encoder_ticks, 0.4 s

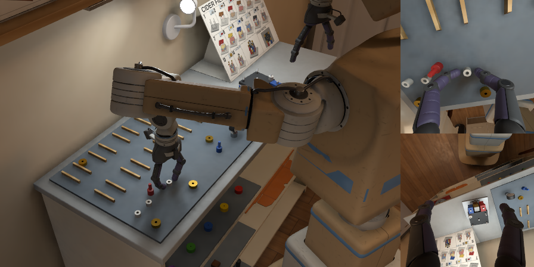R joints 132 10 -116 95 -69 39 84, 386 -133 267, 0 0 -100, 0 100 0, 126, tips 0 -74 146, 0 74 147. L joints 100 52 -125 105 -61 -2 -115, 354 378 24, 0 0 -100, 26 -97 0, 26, tips 0 21 146, 0 -21 147. Torso joints 501. Base. Camera -427 755 871, 67 -41 -62, -52 -85 0
3555,2160,734,3133,1264,2489,2999,126,0,-74,146,0,74,147,3183,2643,626,3239,1351,2024,744,26,0,21,146,0,-21,147,501,0,0,2048

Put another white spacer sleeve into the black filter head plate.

3555,2159,733,3131,1264,2489,2998,126,0,-74,146,0,74,147,3180,2641,626,3237,1354,2024,743,11,0,13,146,0,-14,147,501,0,0,2048
